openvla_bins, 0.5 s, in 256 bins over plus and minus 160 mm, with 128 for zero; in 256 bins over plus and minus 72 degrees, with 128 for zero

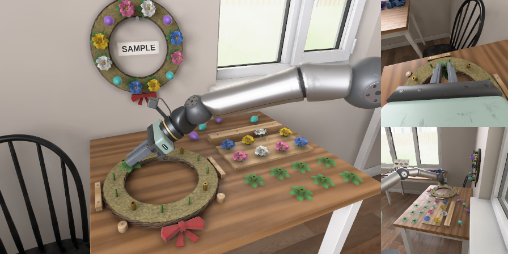R -158 86 627, -80 59 12, -19 -45 87, 14. Base. Camera 454, 0 -89 -45

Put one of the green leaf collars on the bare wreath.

91 140 140 125 137 139 0 128 128 128
